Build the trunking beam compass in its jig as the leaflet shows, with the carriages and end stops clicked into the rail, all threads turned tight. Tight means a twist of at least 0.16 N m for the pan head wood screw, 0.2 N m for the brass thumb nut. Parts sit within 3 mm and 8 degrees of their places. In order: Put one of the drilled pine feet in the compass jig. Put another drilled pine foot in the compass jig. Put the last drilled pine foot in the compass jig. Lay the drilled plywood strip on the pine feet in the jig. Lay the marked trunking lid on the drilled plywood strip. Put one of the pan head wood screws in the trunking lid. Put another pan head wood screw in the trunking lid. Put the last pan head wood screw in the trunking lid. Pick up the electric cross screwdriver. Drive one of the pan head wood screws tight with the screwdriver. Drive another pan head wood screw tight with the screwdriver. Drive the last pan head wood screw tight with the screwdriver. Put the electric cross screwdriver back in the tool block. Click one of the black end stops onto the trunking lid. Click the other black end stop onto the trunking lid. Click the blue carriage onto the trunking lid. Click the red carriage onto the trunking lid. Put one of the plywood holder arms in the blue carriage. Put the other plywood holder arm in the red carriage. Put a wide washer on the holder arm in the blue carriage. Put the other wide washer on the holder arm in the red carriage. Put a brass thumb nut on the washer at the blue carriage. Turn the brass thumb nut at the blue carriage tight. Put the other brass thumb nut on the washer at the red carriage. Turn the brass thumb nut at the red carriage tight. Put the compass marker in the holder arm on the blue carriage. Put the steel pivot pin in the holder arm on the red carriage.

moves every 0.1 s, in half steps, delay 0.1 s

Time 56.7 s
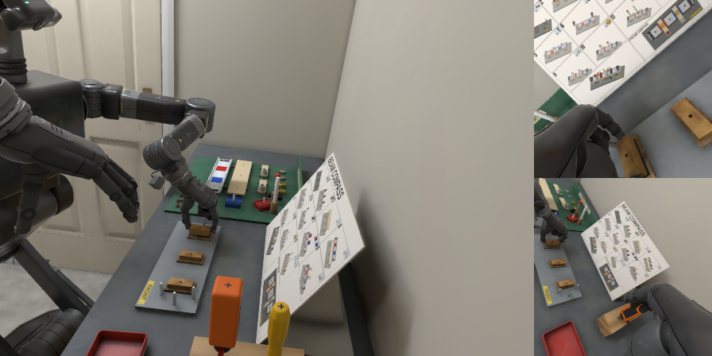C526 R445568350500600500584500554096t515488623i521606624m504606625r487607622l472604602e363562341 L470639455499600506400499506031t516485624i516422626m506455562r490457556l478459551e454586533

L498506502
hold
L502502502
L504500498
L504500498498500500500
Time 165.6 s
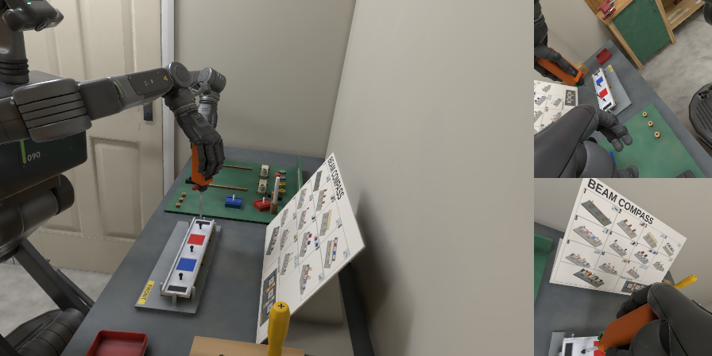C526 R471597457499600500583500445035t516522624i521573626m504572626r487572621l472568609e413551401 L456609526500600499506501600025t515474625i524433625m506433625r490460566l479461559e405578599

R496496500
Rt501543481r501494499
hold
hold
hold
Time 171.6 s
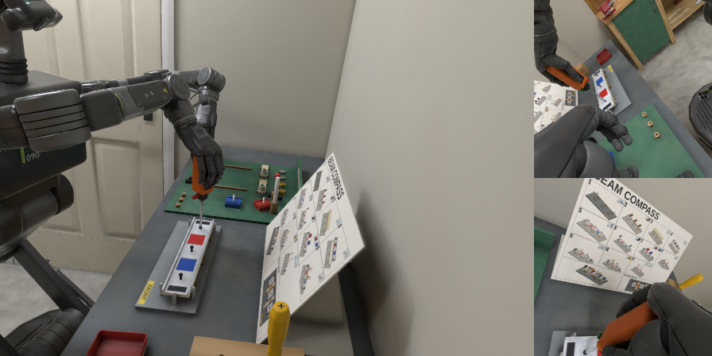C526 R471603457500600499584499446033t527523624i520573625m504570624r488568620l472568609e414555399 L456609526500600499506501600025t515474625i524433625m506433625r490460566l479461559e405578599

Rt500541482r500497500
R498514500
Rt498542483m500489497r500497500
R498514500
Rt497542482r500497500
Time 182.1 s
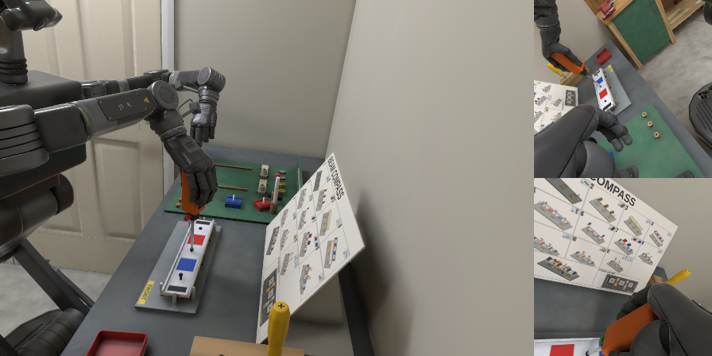C526 R470602433502600500585499447036t511521624i520570625m505572625r488575620l472568609e406557378 L455609526500600499506501600025t515474625i524433625m506433625r490460566l479461559e404578599

R500514498
hold
R500514498
hold
R500514498
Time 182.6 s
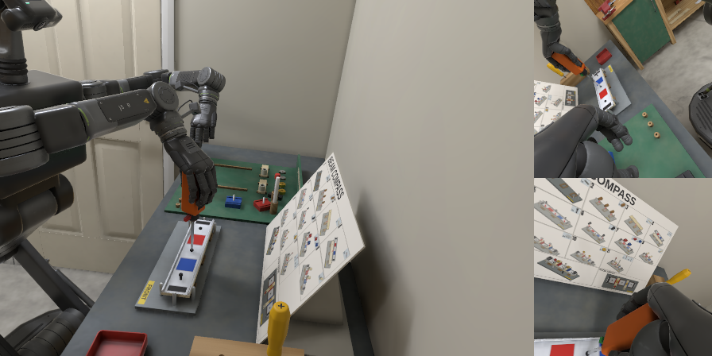C526 R470603433502600500585499447036t512521624i520570625m505572625r488575620l472568609e406557378 L455609526500600499506501600025t515474625i524433625m506433625r490460566l479461559e404578599

hold
R500514500t507542482i500473492m500487496r499494499
Rt502541482i501472491r499495499
Rt500541482m500489496
R498512500
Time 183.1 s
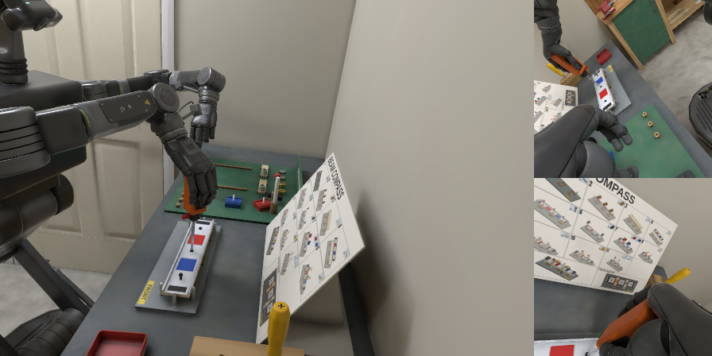C526 R471604433502600499584498446033t525523624i518573625m503570625r487566619l472568609e407558379 L456609526500600499506501600025t515474625i524433625m506433625r490460566l479461559e404578599

R498514500t499541482
hold
Rt500542482r501495499
Rt508544482i500476492r501493498
hold
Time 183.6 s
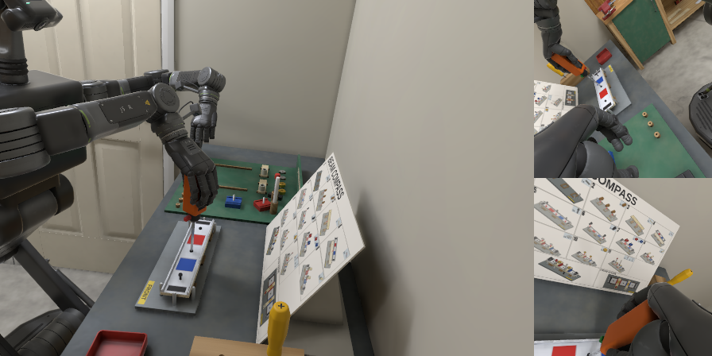C526 R471604433502600500585499447035t515521624i520571625m504572625r487572620l472568609e407558378 L456609526500600499506501600025t515474625i524433625m506433625r490460566l479461559e404578599

hold
R496512496500502500500
R494508498500492500500
R494504498500482500500
R494502498500476500500
R492500500500474500500
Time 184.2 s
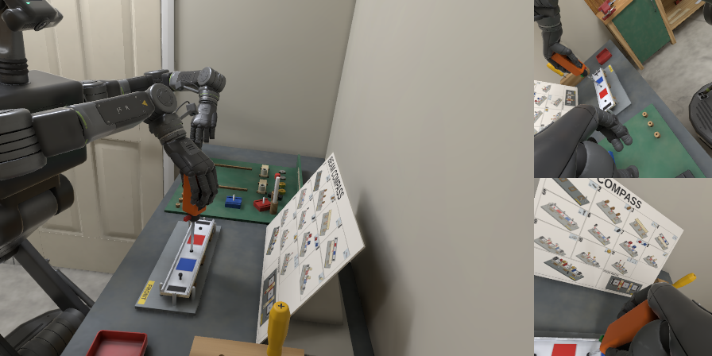C526 R470604433502600500589499455035t518522624i519572625m503572625r487571619l472568609e405559375 L456609526500600499506501600025t515474625i524433625m506433625r490460566l479461559e405578599

R492498500500472500500t504543482i501474492
R494498500500474500500t501542482r500494499
R496498500502484500500
hold
Rt499542482i500472491r501494499
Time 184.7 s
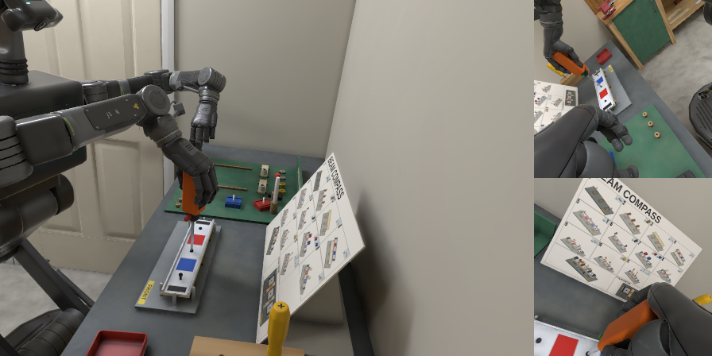C526 R469604433501600500596499473035t521522624i521573625m503571625r487569619l472568609e403560371 L456609526500600499506501600025t515474625i524433625m506433625r490460566l479461559e404578599

R496498500500500500500
Rt498542482
hold
R498496498502502500500
R498492498
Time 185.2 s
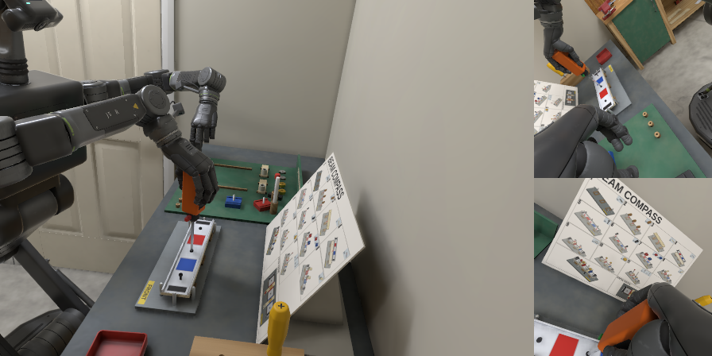C526 R469603434502600500596499474035t520522624i522573626m503571625r488570620l472568609e403560371 L456609526500600499506501600025t515474625i524433625m506433625r490460566l479461559e404578599

Rt498542482i499473491m501487496
R498490500
R498488500t497542482
R498488500
hold
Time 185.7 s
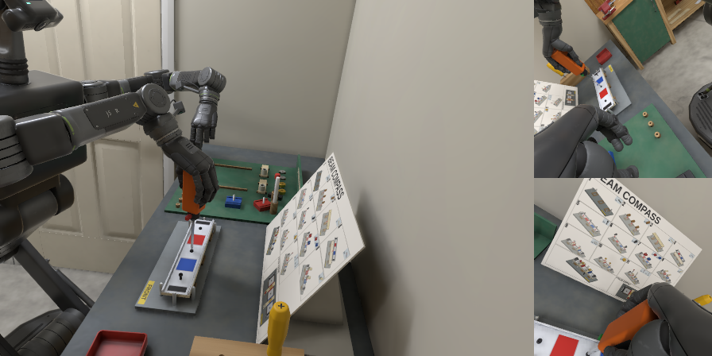C526 R469602434501600501596499473035t519522624i521573626m504572625r488570620l472568609e403559372 L456609526500600499506501600025t515474625i524433625m506433625r490460566l479461559e404578599

hold
hold
hold
Rt497542483r501492498
hold
R498496496
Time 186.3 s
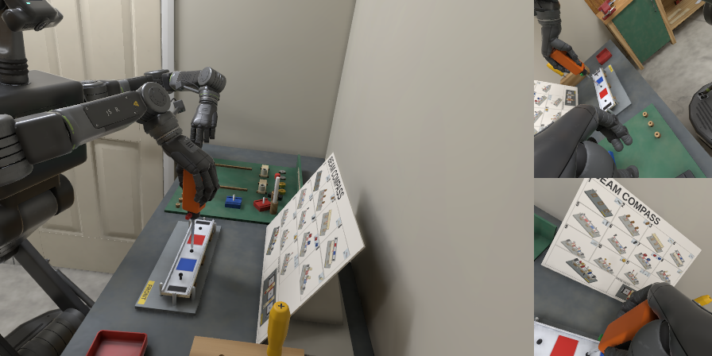C526 R469602434501600501596499473035t518522624i521572625m504572625r488571620l472568609e403559372 L456609526500600499506501600025t515474625i524433625m506433625r490460566l479461559e404578599

hold
hold
hold
R496478494500504500500
R496460486500508500500
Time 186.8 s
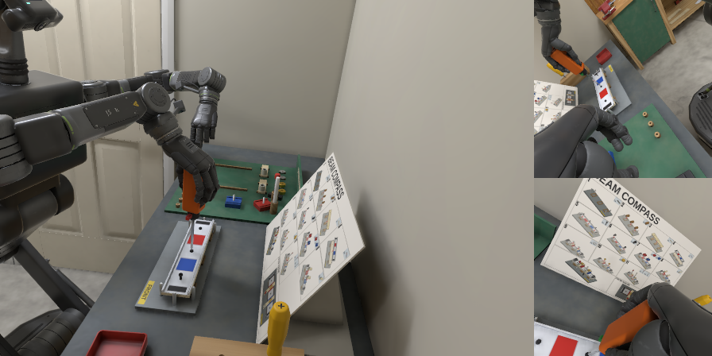C526 R470602433501600501596499473035t516521624i522572625m504572625r488571620l472568609e403560371 L456609526500600499506501600025t515474625i524433625m506433625r490460566l479461559e404578599

R496460462502514498500
R494480438502520498500e476490472
R494492424502522498500e472500464
R494496422502522498500e470500464
R496498424502522500500
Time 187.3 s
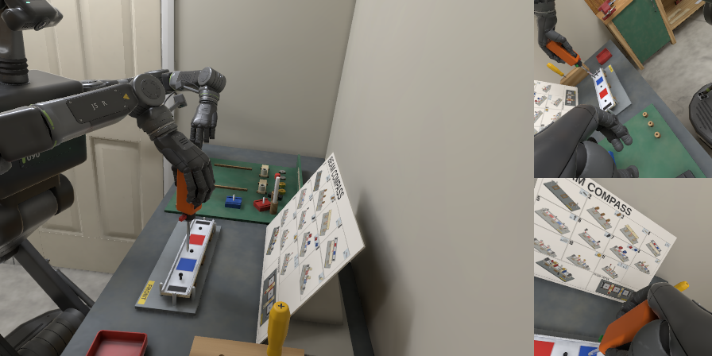C526 R469596421503600502591498459035t516521624i522572625m504572625r488571620l472568609e398557367 L456610526500600499506501600025t515474625i524433625m506433625r490460566l479461559e404577599

R496496432502520500500
R496502448502516498500
R496508464502512498500
R496506482500508500500
R498500494
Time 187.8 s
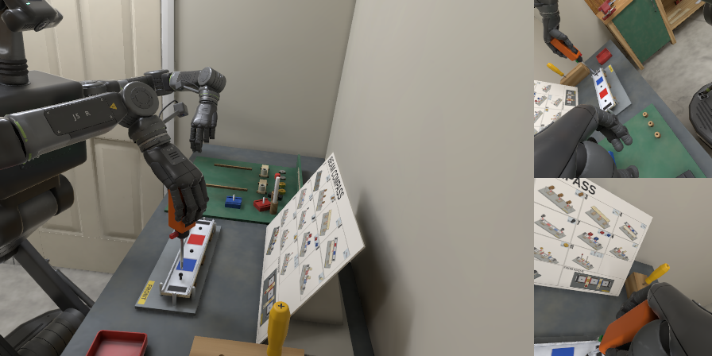C526 R468598407504600504584499446035t516521624i522572625m504572625r488571620l472568609e392559360 L456609526500600499506501600025t515474625i524433625m506433625r490460566l479461559e404578599

hold
hold
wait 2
R496496498
R496498498t498543482i499475492m501487496
R496500498
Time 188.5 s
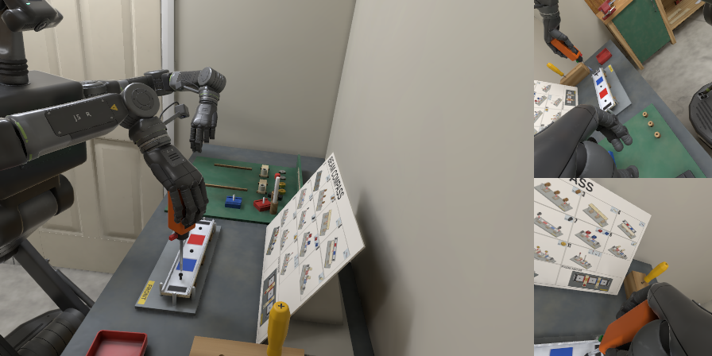C526 R468598407504600504584499445035t516521624i522572625m504572625r488571620l472568609e393559360 L456609526500600499506501600025t515474625i524433625m506433625r490460566l479461559e404578599

R498502498
R498504498
R498504498
R496504500
R496504500
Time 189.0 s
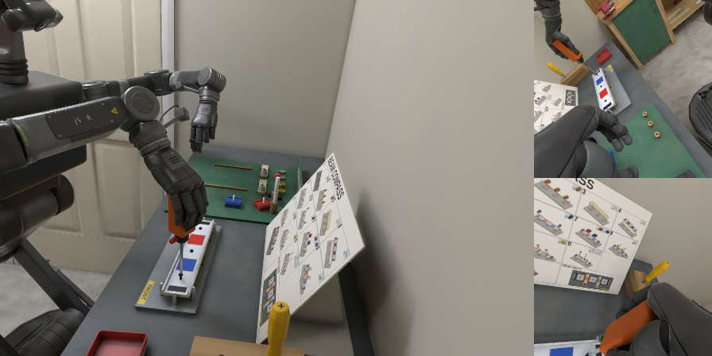C526 R469600407504600503584498445035t515521624i522572626m505572625r488572620l472568609e393560360 L456609526500600499506501600025t515474625i524433625m506433625r490460566l479461559e404578599

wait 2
R498500498
R498506498
R498510498
R498512498t501543483r500491497
R498514498
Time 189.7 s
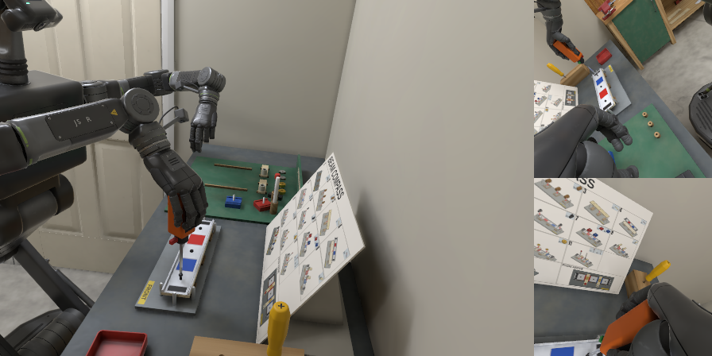C526 R468601407505600503584498445035t513521624i522571625m505572625r488573620l472568609e393561359 L456609526500600499506501600025t515474625i524433625m506433625r490460566l479461559e404578599

hold
R498516496
Rt505543483r500490498
hold
Rt507543483r500490498
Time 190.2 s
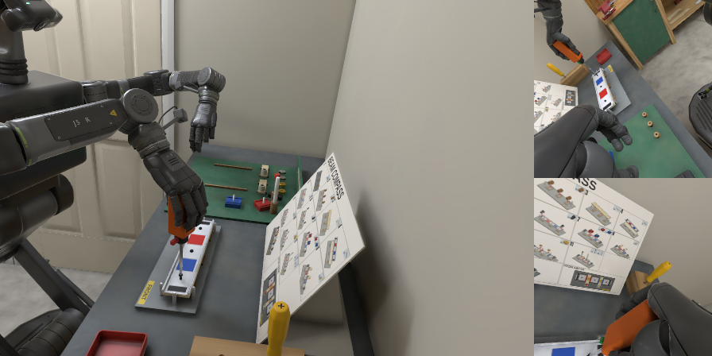C526 R468601407505600504584498446035t511521624i522570625m505573625r488574620l472568609e393561359 L456609526500600499506501600025t515474625i524433625m506433625r490460566l479461559e404578599

R498516496
R498518496
Rt508543482
hold
Rt510543482i498477492
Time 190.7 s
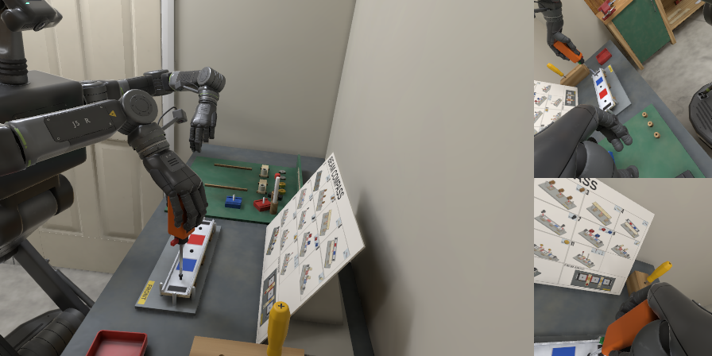C526 R468601407505600504584498447035t511521624i522570625m505573625r488575620l472568609e392561359 L455609526500600499506501600025t515474625i524433625m506433625r490460566l479461559e405578599

hold
hold
hold
R500516496t511543482
hold
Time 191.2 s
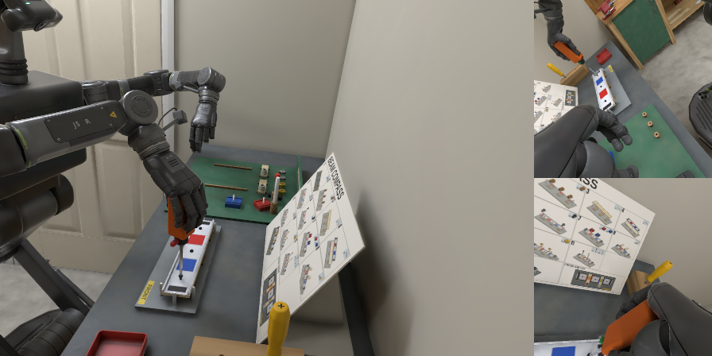C526 R468602407505600504584498447035t512521624i522571625m505573625r488575620l472568609e392561359 L456609526500600499506501600025t515474625i524433625m506433625r490460566l479461559e405578599

hold
R498516496
hold
hold
R500516496t512544482i498476492
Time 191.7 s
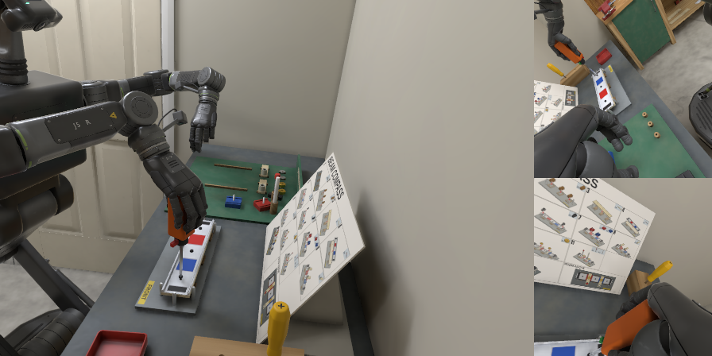C526 R468602407505600503584498447035t512521624i522571625m505573625r488575620l472568609e393562359 L456609526500600499506501600025t515474625i524433625m506433625r490460566l479461559e404578599

hold
hold
hold
R500516496
hold
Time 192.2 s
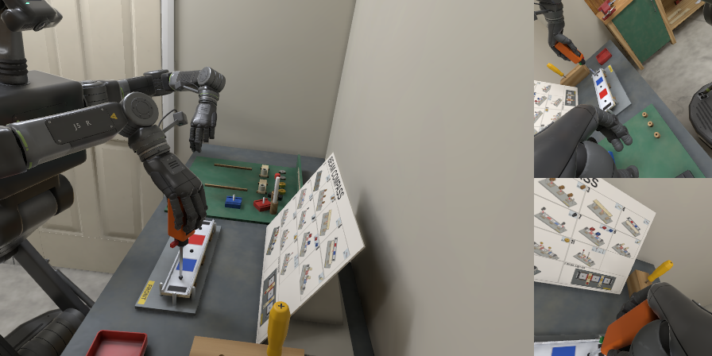C526 R468602407505600503584498446036t513521624i520571625m505573625r488574620l472568609e393562359 L456609526500600499506501600025t515474625i524433625m506433625r490460566l479461559e404578599

R498516496
hold
Rt513544481m499486495r500490497
R500516496
hold
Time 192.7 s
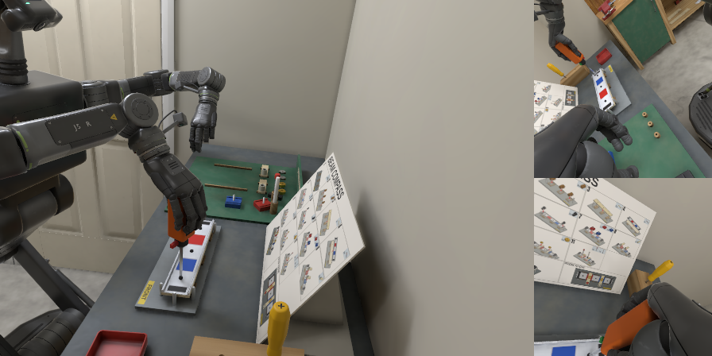C526 R468603407505600503584498447035t514521624i520571625m504572625r488574620l472568609e393562359 L456609526500600499506501600025t515474625i524433625m506433625r490460566l479461559e404578599

hold
Rt507543482i500474492
R498514498
R498514500t501542483m501489497r500494499
R498516500
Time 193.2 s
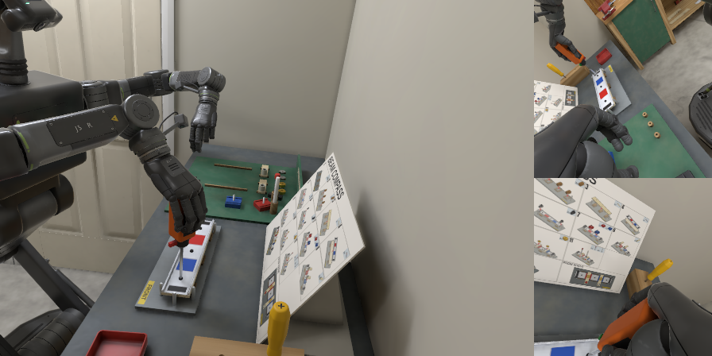C526 R468603407505600503584498445034t522522624i519573626m503571624r488568619l472568609e393562359 L456609526500600499506501600025t515474625i524433625m506433625r490460566l479461559e405578599

Rt500542483
hold
R498516498
hold
R496518494t512544482i500477492r501490497
